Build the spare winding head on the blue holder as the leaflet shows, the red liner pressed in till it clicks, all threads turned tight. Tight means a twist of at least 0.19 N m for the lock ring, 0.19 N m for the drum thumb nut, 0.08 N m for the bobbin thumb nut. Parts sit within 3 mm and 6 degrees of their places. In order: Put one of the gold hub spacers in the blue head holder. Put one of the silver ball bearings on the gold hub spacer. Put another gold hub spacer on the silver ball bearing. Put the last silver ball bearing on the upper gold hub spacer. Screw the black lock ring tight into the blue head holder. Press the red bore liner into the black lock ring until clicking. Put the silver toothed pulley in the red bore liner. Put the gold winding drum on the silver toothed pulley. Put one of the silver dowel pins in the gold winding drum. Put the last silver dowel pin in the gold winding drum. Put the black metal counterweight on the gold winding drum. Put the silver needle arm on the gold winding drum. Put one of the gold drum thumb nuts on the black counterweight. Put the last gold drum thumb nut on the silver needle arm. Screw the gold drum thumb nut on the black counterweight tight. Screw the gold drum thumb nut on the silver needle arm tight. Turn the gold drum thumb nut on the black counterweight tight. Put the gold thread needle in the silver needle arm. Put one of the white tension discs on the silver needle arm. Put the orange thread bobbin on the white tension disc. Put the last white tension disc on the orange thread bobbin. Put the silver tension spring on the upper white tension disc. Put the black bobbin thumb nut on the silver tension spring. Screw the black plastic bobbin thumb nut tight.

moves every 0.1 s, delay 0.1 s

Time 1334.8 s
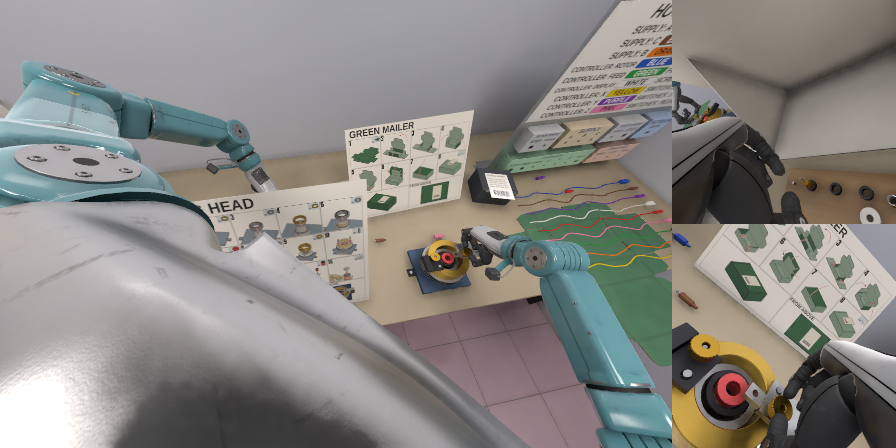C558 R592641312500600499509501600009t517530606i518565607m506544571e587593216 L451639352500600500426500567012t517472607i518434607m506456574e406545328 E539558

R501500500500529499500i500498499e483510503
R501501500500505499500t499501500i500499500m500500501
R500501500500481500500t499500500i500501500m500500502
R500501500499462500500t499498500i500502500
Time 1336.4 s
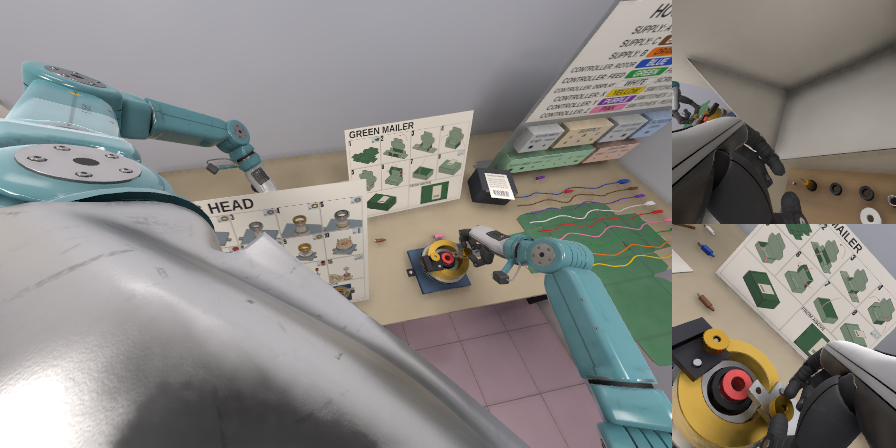C558 R592641312500600499496501600010t517530605i517566607m506544572e589592216 L451640352500600500426500567012t517472607i518434607m506456574e407545328 E539558

R501500500501541500500
R501500500500522499500i500499499m500500499
R500501500500497499500t500500499i500501500m500500502
R500502500500475499500t500499500
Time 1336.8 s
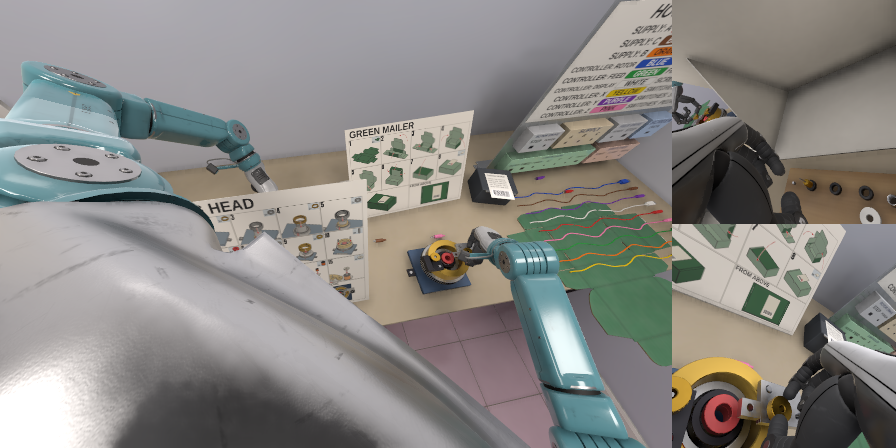C558 R592640312500600500539500592010t517530606i518565607m506544569e583596216 L451640352500600500426500567012t517472607i518434607m506456574e407545328 E539558

R501502500499458500500t500498500i500502500
R501501500499450500500t500497500i500503500
R501500501500448500500
R501499501500450501500t501503501i500501501m500500503
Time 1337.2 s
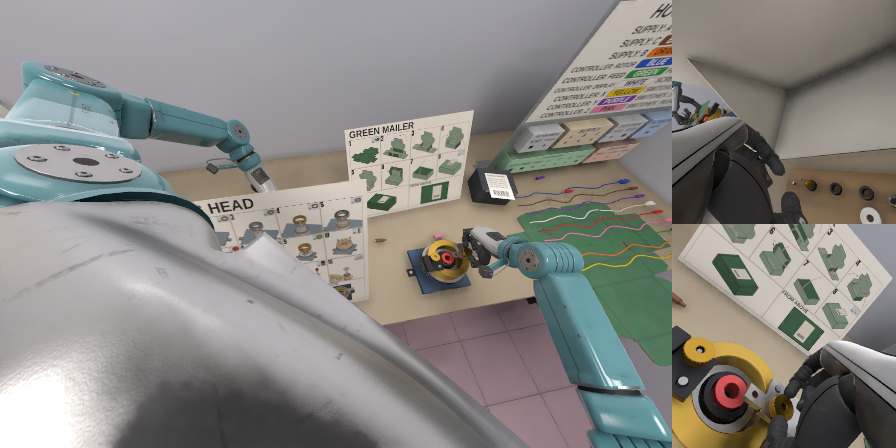C558 R592641312501600499480501598013t517528606i518568607m506544571e594586219 L451639352500600500426500567012t517472607i518434607m506456574e406545328 E539558

R500498502501458501500t501504501
R500498501501469501500
R499500500500483501500t500501500
Rt500499499i500498499
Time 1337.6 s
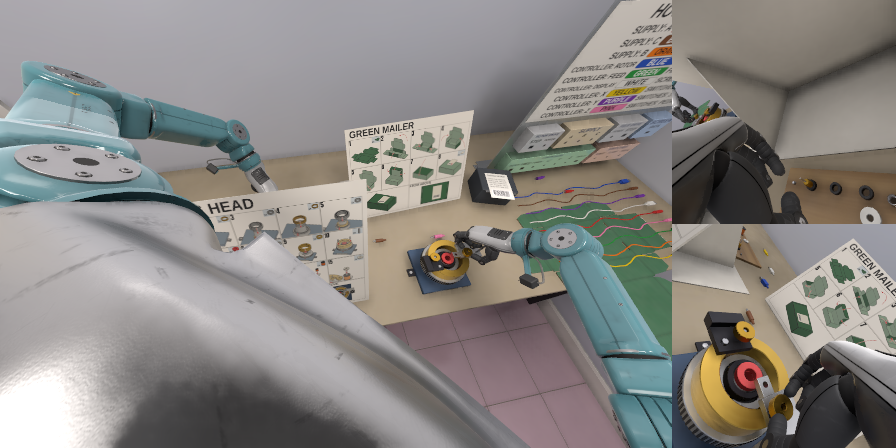C558 R593641312500600500433500574011t518530607i517569608m506544574e594580229 L451639352500600500426500567012t517472607i518434607m506456574e406545328 E539558

R500500500500499500500t500501498i500496498m500500498
Rm500500497
Rt500502499i500497499m500500497
R500500500499507500500m500500497
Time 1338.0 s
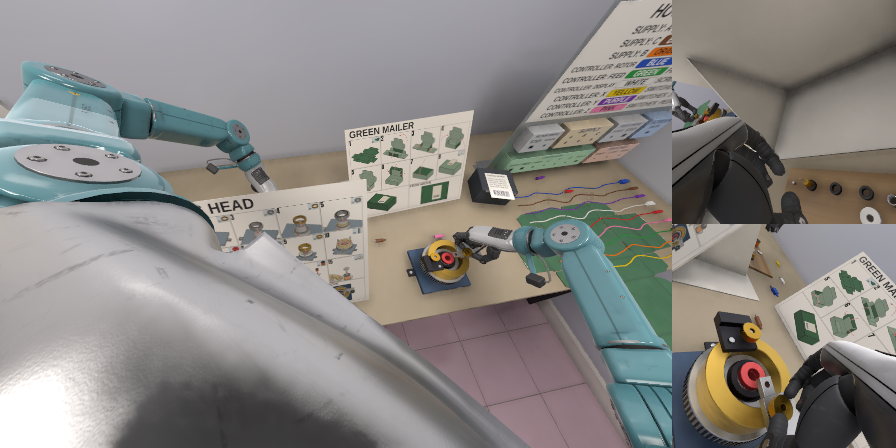C558 R592641312500600501431500572009t518530605i517566607m506544572e594580230 L451639352500600500426500567012t517472607i518434607m506456574e406545328 E539558

R500500500499518500500e506506483
R500501499500531500500m500500498
R500501499500542500500t500503499i500498500e499519469
R500501499500548500500
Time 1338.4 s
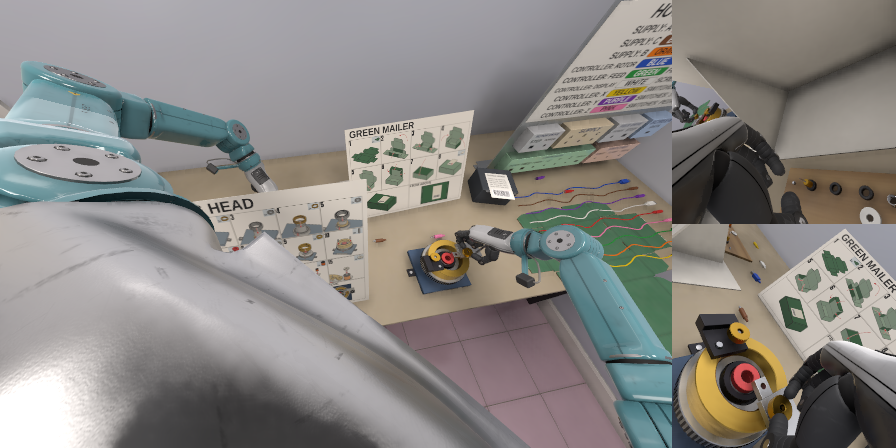C558 R592641312500600499457501590009t517530606i518566606m506544569e596584220 L451639352500600500426500567012t517472607i518434607m506456574e406545328 E539558

R500501499500551500500t501503499
R500501499501550500500
R500501500501542499500
R501501500500528499500t501502500
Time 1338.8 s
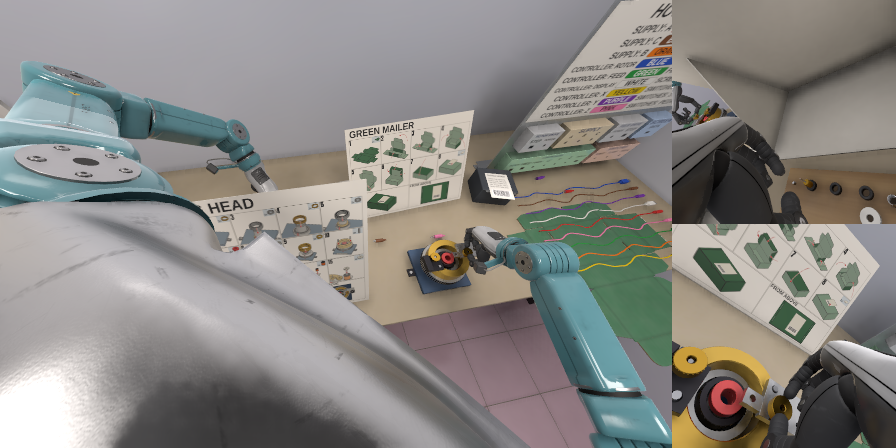C558 R592641312500600500526500597009t517530606i517566607m506544569e587593216 L451639352500600500426500567012t517472607i518434607m506456574e406545328 E539558

R501501500500504500500t500501500i500499500
R501501500500481500500t500499500i500501500
R500501500499462500500i500502500
R500501500499451500500t499497500i500503500
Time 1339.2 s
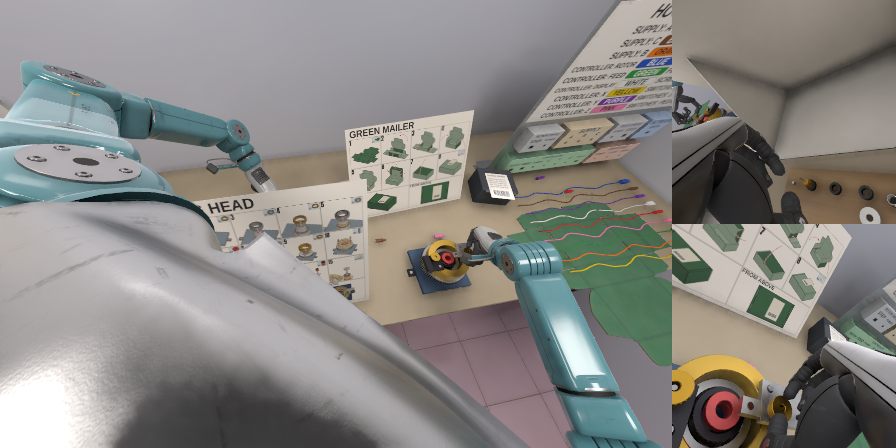C558 R592641312500600500522500597010t517530606i517566607m506544569e591591216 L451639352500600500426500567012t517472607i518434607m506456574e406545328 E539558

R501500501500448500500
R501500501500450500500t500500501i500501501m500500505
R501499502501456501500t501504501
R500499502501465501500
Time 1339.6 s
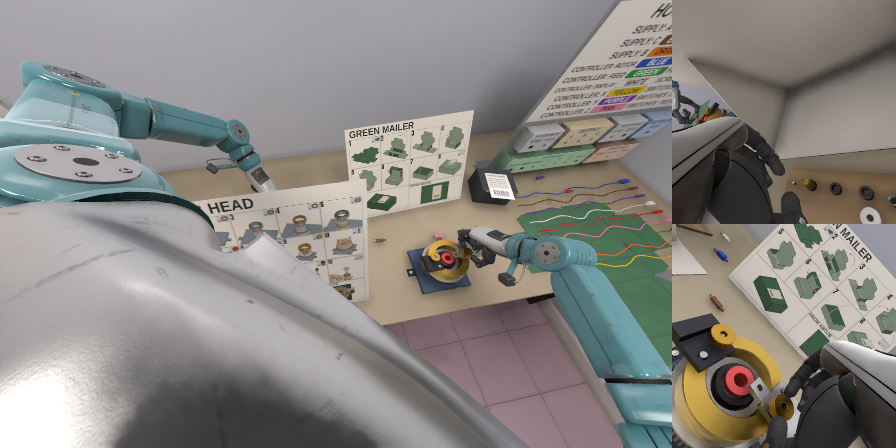C558 R593641312501600499453501588013t517528606i517569608m506543571e597581224 L451639352500600500426500567012t517472607i518434607m506456574e406545328 E539558

R499499501500486501500
R499499500500510500500t500498499i500499499
R499500499500531500500t500501498i500496498m500500499e499517475
R499500499500544500500t501504497i501494497m500500497e488528470
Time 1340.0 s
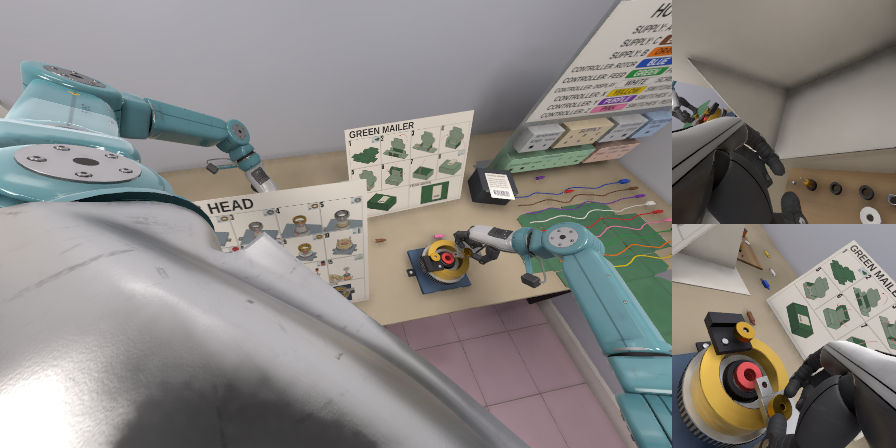C558 R592641312501600500446500584011t517530607i517568607m506544574e596583223 L451639352500600500426500567012t517472607i518434607m506456574e406545328 E539558

R500500499500551500500t501507497i501492497
R500500500500553500500t501505498i501495499m500500497
R501500500501549499500t501506498i501494499m500500497
R501500499501540499500t501507497i501494498m500500497
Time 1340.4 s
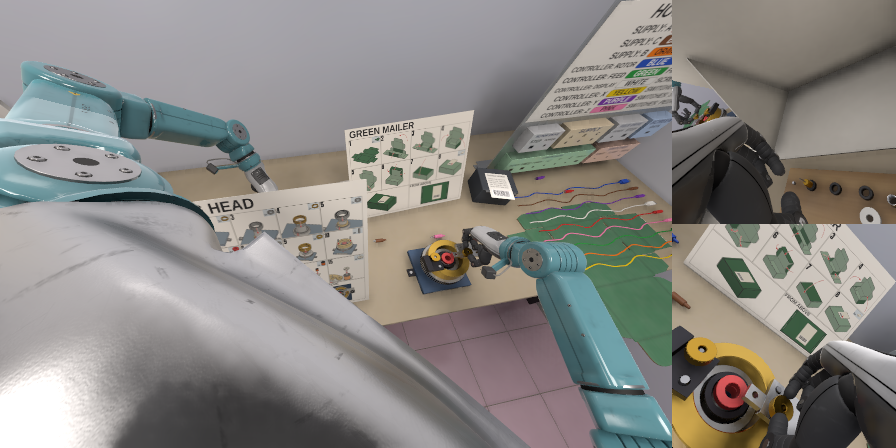C558 R592641312500600499514501599009t518530606i518566607m506544571e587593216 L451639352500600500426500567012t517472607i518434607m506456574e406545328 E539558

R501500500500522499500t500504499i500497499m500500499
R501500500500498499500t500500499i500500499m500500502
R501500500500475500500t500499500i500501500
R501501501500457500500t500498501i500502500
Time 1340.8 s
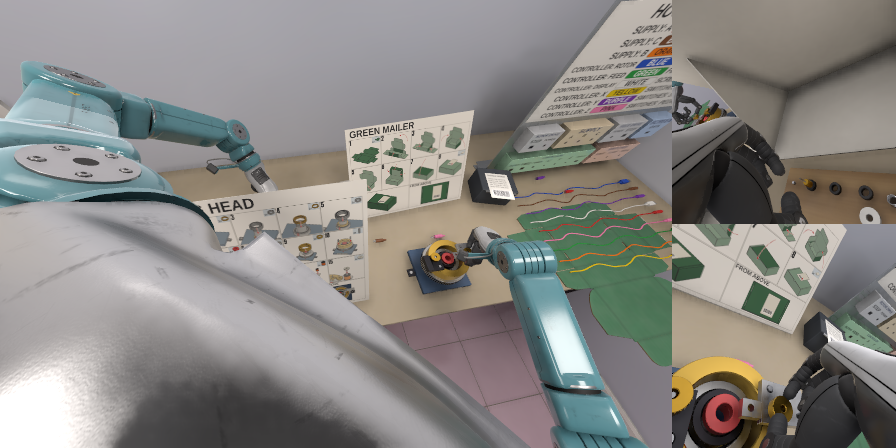C558 R592641312500600500532500595010t518530606i518566607m506544570e586594216 L451639352500600500426500567012t517472607i518434607m506456574e407545328 E539558

R501501501499449500500t499497501i499503500
R501501501500448500500
R501499501500451501500t500503500i500498501m500500503
R500499501500459501500t500505500i500496501
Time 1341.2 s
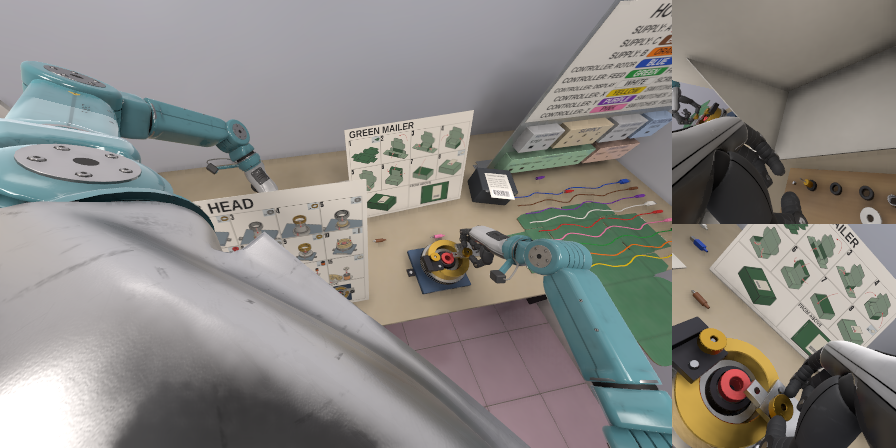C558 R593641312501600499463501593014t517527607i517568607m506544571e595584222 L451639352500600500426500567012t517472607i518434607m506456574e406545328 E539558

R499498501501470501500m500500503
R499499500501493501500t500502500i500501500e502494505
R500500500500516500500t500501498i501497498
R500501499499535500500t500504497i501494497m500500497e502515474
